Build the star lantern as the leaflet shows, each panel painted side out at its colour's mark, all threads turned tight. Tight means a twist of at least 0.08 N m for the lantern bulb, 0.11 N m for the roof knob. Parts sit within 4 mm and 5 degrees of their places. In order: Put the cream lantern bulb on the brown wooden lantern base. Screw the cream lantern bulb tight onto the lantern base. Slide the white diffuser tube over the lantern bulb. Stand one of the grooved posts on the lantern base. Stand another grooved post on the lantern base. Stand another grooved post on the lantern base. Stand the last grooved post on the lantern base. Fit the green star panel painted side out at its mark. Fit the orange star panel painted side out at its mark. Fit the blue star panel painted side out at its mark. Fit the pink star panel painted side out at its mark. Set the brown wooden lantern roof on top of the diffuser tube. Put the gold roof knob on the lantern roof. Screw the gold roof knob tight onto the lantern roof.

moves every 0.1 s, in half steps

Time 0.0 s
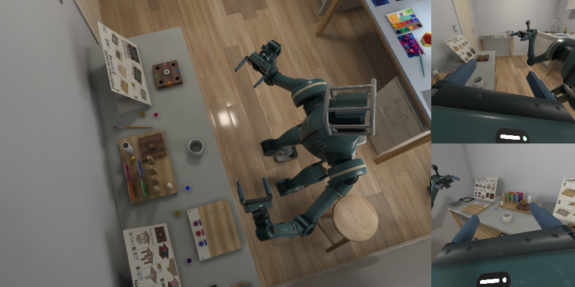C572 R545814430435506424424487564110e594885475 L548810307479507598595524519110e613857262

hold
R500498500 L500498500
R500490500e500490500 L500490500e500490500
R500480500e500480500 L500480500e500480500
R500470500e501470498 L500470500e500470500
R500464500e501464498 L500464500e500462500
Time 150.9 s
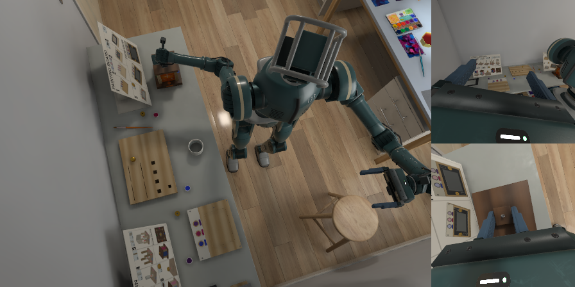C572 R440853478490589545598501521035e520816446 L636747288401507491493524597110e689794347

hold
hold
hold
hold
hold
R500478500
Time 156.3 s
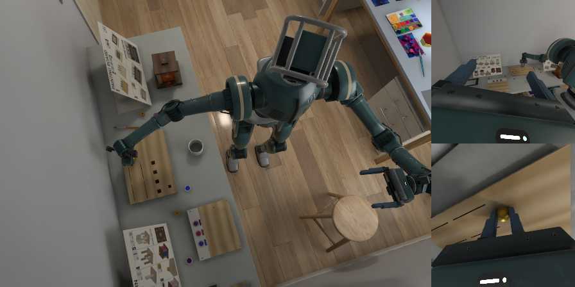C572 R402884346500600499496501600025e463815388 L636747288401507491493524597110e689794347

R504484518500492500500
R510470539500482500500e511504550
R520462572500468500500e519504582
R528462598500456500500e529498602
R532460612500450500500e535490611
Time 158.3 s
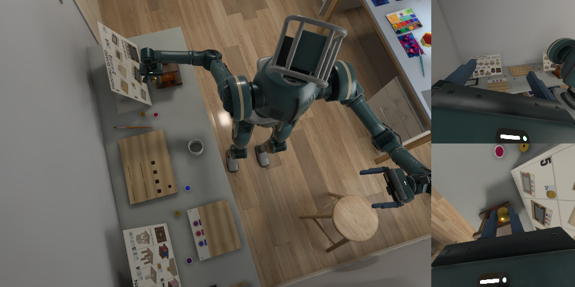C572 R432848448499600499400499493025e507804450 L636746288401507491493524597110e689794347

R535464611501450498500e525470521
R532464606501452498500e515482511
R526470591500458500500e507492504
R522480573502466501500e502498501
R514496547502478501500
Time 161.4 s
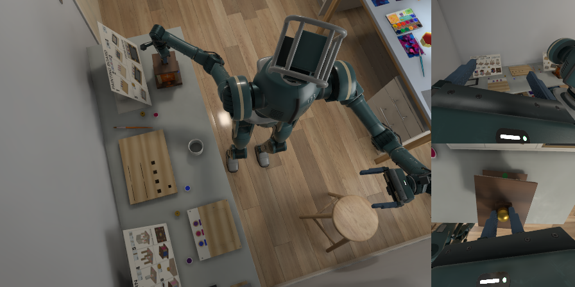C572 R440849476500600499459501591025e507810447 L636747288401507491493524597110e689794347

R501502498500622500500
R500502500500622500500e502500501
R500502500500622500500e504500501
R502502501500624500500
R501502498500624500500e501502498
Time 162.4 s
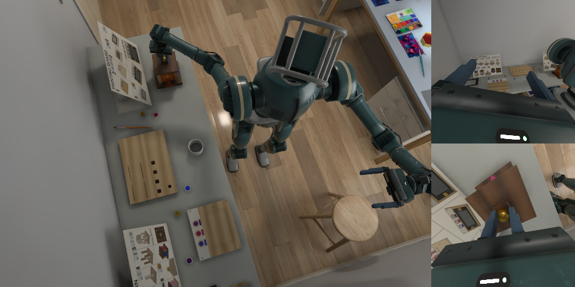C572 R441849476499600499598500478025e508811446 L636747288401507491493524597110e689794347

R498502499500622500500e501496503
R500502500500616500500
R500502500500610500500e500502500
R498502499500590500500e501496503
R498504499500566500510
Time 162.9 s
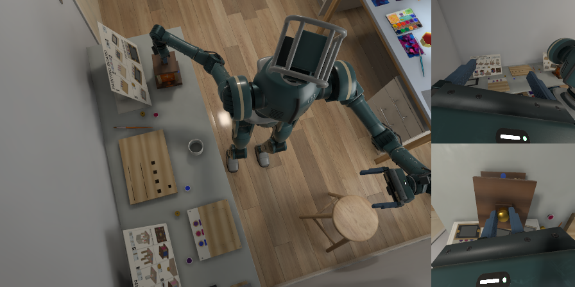C572 R441849476500600499540499409025e508810447 L636746288401507491493524597110e689794347

R500504500500538500500
hold
hold
R500498500500490500500
R500498500500450500500
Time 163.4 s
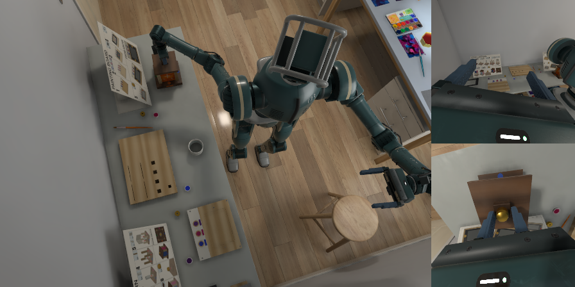C572 R441850476500600499536499407035e508811446 L636747288401507491493524597110e689794347

R500496500500404500500
R499496502500380500500e511478516
R500498500500376500500
R500500500500376500500
R500500500500376500500e509478511
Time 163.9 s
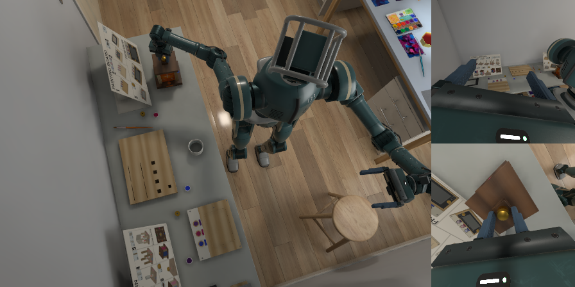C572 R441849476500600500599500486035e511805451 L636746288401507491493524597110e689794347

R499500502500376500500
R498500499500376500500e504488506
R500500500500374500500e502500501
R501500498498376499500
R500500500500376500500e500502500
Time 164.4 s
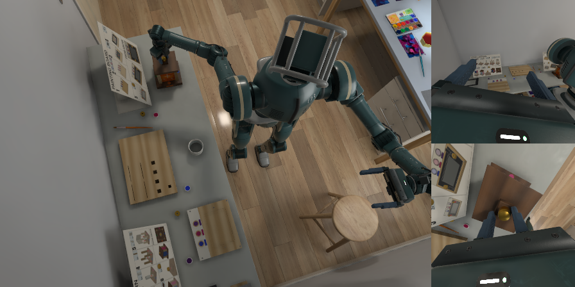C572 R441849476500600499556501583035e511801452 L636747288401507491493524597110e689794347

R501500503500376500500
R500502500500374500500e499506497
R500500500500374500500e500500500
R499500497498376499500e497506497
R500498500500376500500e500500500
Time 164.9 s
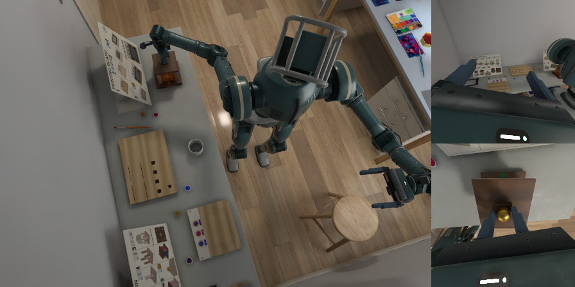C572 R441849476500600499449501586035e511802452 L636747288401507491493524597110e689794347

R500500500500376500500e500500500
R502500501500376500500e500500500
R500502500500376500500e499496502
R500500500500374500500e498502499
R499500502500376500500e500500500
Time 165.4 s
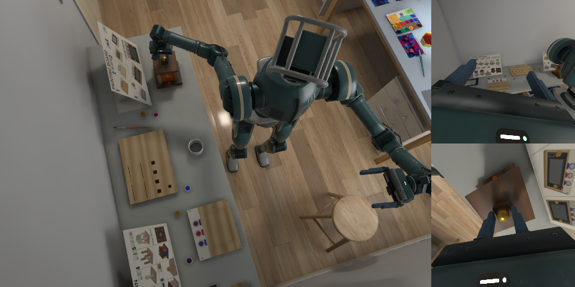C572 R441849476500600499400500503035e512802452 L636747288401507491493524597110e689794347

R500500500500386500485e497506497
R500500500501426498500
R501500498500470500500
R500500500
R500500500500506500500
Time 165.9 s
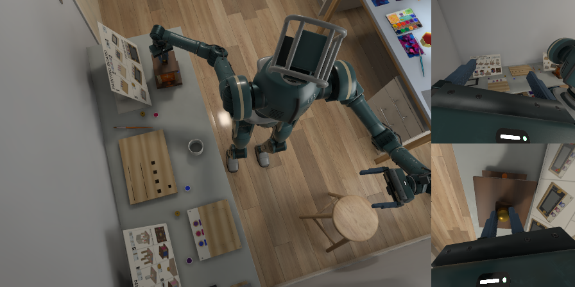C572 R441849476499600499413499450025e512802452 L636747288401507491493524597110e689794347

R500502500500540500500e496512494
R500502500500576500500
R500502500500602500500e493520489
R500502500500616500500
R500502500500622500500e491526484
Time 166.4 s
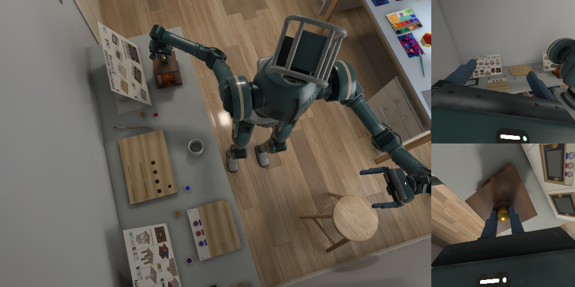C572 R441849476500600499404500526025e510806450 L636747288401507491493524597110e689794347

R500502500500622500500
R501502498500622500500e487526481
R500502500500624500500
R500502500500624500500e494512492
R500502500500622500500e502500501
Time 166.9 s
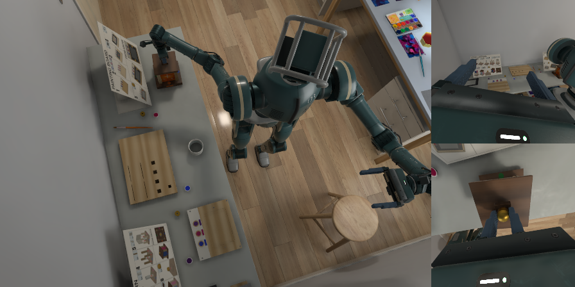C572 R441849476500600499480501598025e507811446 L636747288401507491493524597110e689794347

R500502500500622500500e503498503
R500504500500622500500
R500504500500624500500e502500501
R501502498500624500500
R500504500500622500500e502498501
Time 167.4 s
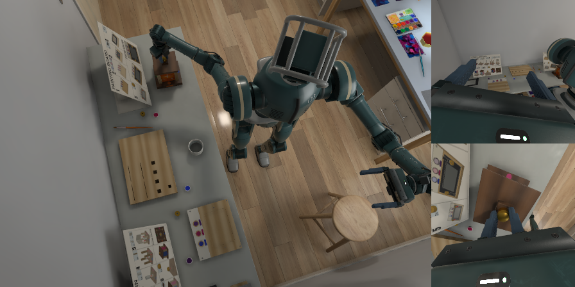C572 R441849476500600499579501561025e508811446 L636747288401507491493524597110e689794347

R499502497500622500500e504498501
R500502500500622500500
R500504500500624500500e502500501
R500504500500622500500
R500504500500622500500e502500501
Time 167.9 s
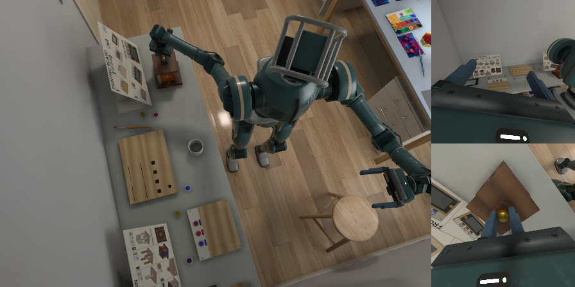C572 R441849476500600499590500457025e508811446 L636747288401507491493524597110e689794347

R499502497500618500500e501498503
R500502500500608500500
R500504500500588500500
R500502500500566500510
R501502498500538500500
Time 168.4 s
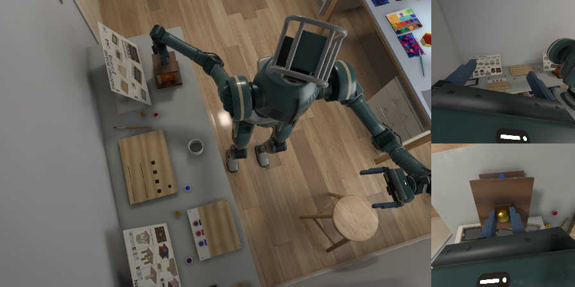C572 R441850476500600499533499405032e507812446 L636747288401507491493524597110e689794347

R498502499
hold
hold
hold
R500498500500450500500
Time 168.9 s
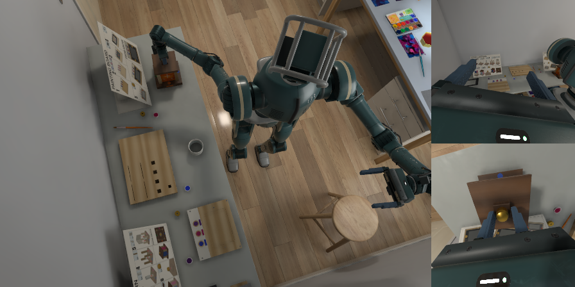C572 R440850476500600499533499406035e507812445 L636746288401507491493524597110e689794347

R500498500500400500500
R502498501500378500500e515476520
R500500500500376500500
R500500500500376500500e510478514
R500498500500376500500
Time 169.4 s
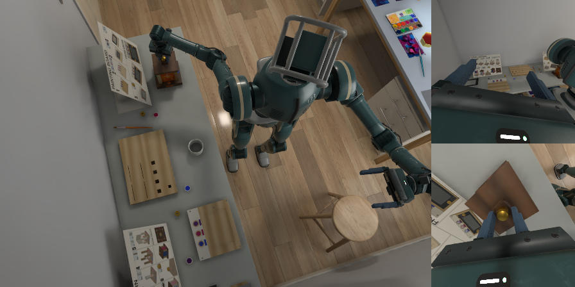C572 R441850476500600500599500486035e510806450 L636746288401507491493524597110e689794347

R500500500500374500500e509480511
R500500500500374500500
R498500499498376499500e502486507
R500498500500376500500e501496503
R500500500500376500500e502500501
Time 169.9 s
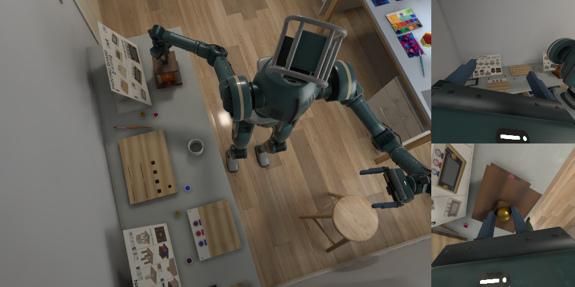C572 R441849476500600499555501583035e511802452 L636746288401507491493524597110e689794347

R500500500500376500500e501502498
R500500500500376500500e500500500
R500500500500374500500e499506497
R502502501500374500500
R500500500500376500500e498502499
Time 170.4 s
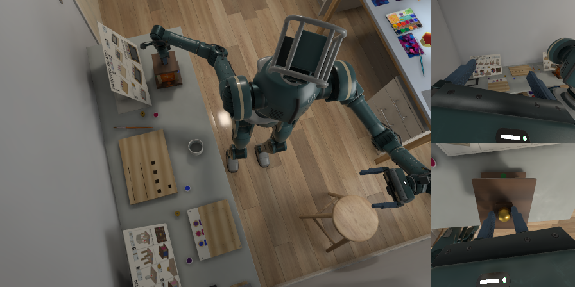C572 R441850476500600499449500586035e512802452 L636747288401507491493524597110e689794347

R499500502501376498500e498500499
R498500499500376500500e496502499
R500500500500374500500e500500500
R500500500500376500500e498502499
R502502501501376498500e498500499
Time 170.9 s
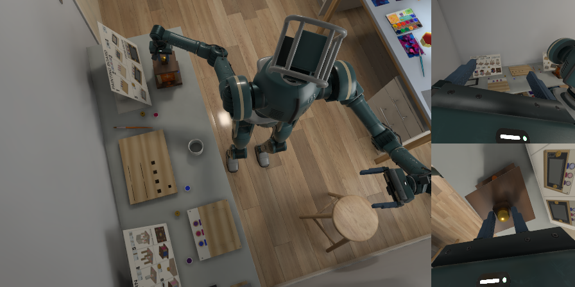C572 R441850476499600500400499492035e512802452 L636747288401507491493524597110e689794347

R500500500501386498485
R501500498500426500500
hold
hold
R499500502500506500500
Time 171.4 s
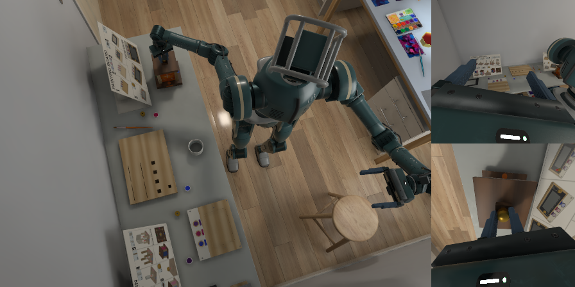C572 R441850476500600500413499451025e512800453 L636747288401507491493524597110e689794347

R499500502500538500500e494514494
R500502500500574500500
R501502498500602500500
R501502498500616500500e493520489
R500502500500622500500
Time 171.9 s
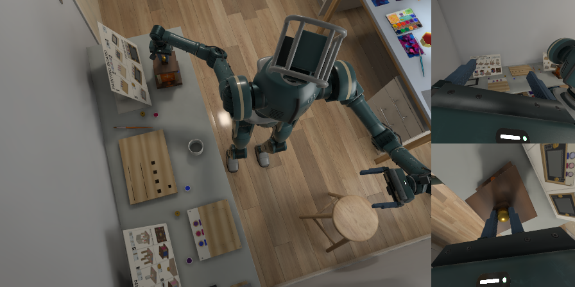C572 R441850476500600499403500526025e511804451 L636747288401507491493524597110e689794347

R498502499500624500500e489526484
R500502500500624500500
R500502500500624500500e489526482
R500502500500622500500
R501502498500622500500
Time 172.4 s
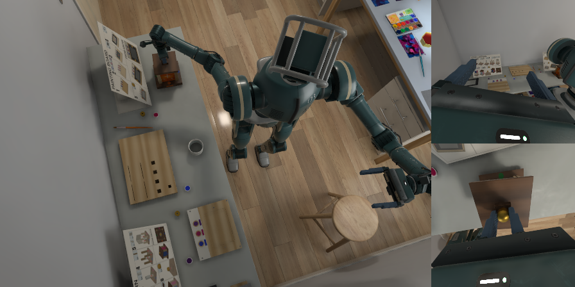C572 R441850476500600499480501598025e508810447 L636746288401507491493524597110e689794347

R500502500502622501500e499506496
R500502500500622500500e502500501
R500502500500624500500e503496503
R501502498500624500500
R501502498500622500500e500500500
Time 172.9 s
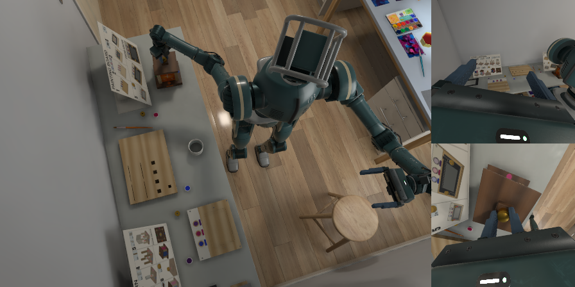C572 R441850476499600499579501561025e508811446 L636746288401507491493524597110e689794347

R500502500500622500500e501498503
R500502500500622500500
R500502500500624500500e500500500
R498502499500624500500e501496503
R500502500500622500500
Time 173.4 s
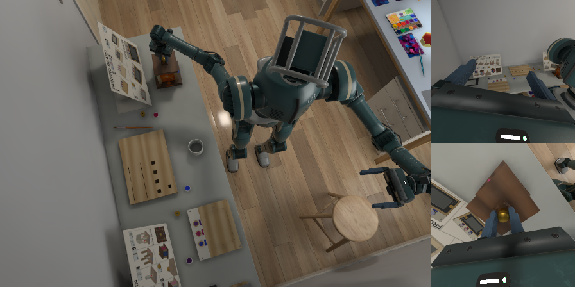C572 R441850476500600499590500457025e508811447 L636747288401507491493524597110e689794347

R500502500500616500500e500502500
R499502497500608500500
R500502500500590500500
R498502499500568500510e499500497
R498502499500538500500
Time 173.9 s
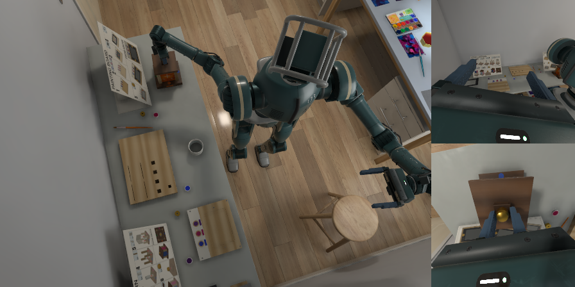C572 R440850476500600500532500405035e507812446 L636746288401507491493524597110e689794347

hold
hold
R500500500500490500500
R500498500500450500500
R500498500500404500500
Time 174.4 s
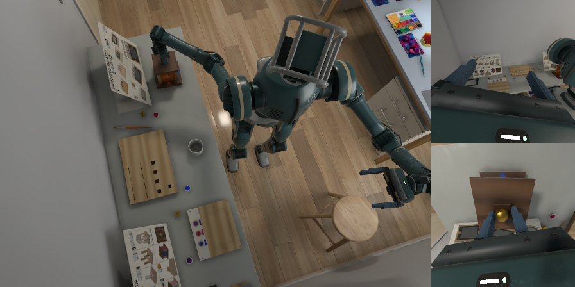C572 R440850476500600500551500414035e508810447 L636747288401507491493524597110e689794347

R500496500500380500500e513476517
R502498501500376500500
R500500500500376500500e508480513
R499500502500374500500
R500500500498376499500
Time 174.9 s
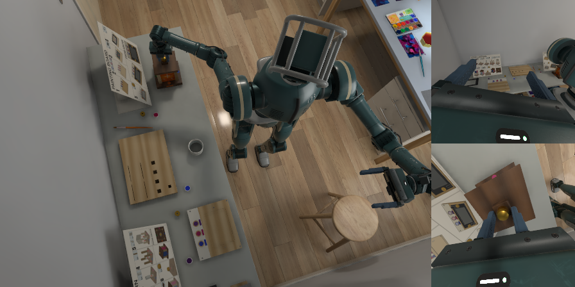C572 R441850476500600500600500509035e511804451 L636746288401507491493524597110e689794347

R500500500500376500500e504480512
R500500500500376500500e500500500
R500500500500376500500e500502500
R500500500500376500500e499506497
R500500500500374500500
